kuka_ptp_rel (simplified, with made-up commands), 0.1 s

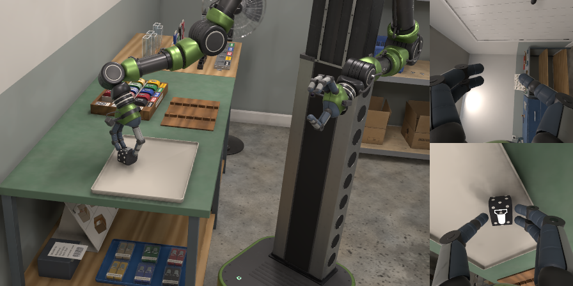R joints 20 25 55 35 -98 64, 567 -333 55, 0 -1 -100, 8 -100 1, 45, tips 0 -32 145, 12 31 146, -12 30 147. L joints 3 -41 136 2 -35 -10, 441 221 349, 99 -6 16, 17 11 -98, 55, tips 0 37 135, 12 -35 135, -12 -36 136. Torso joints 817. Base. Camera 1587 831 845, -70 -56 -44, -65 76 7

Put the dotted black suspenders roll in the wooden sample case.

R: PTP_REL {A1 -0.05, A2 0.08, A3 -0.20, A4 0.00, A5 0.12, A6 -0.03}
R: GRIP(43.4)
R: SET_thumb({thumb_x 0.0, thumb_y 2.1, thumb_z 0.0})
R: SET_index({index_x 0.0, index_y -1.6, index_z 0.0})
R: SET_middle({middle_x 0.0, middle_y -2.6, middle_z 0.0})
L: GRIP(55.2)
